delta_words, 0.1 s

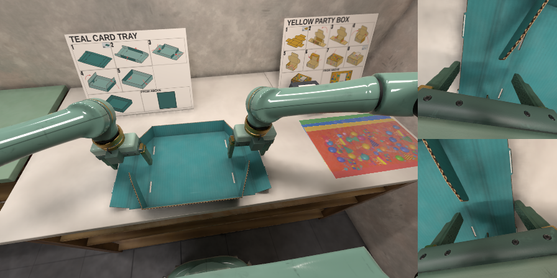R 125 473 299, -4 100 -1, 99 4 12, 100. L -244 473 260, 5 100 1, 99 -5 12, 100. Base. Head -8 53. Camera 1291, 0 80 60, 100 0 0

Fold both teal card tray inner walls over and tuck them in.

R right 14 up 6 tipaway 0 L left 13 up 6 near 3 tipaway 0 B500500500 E500500
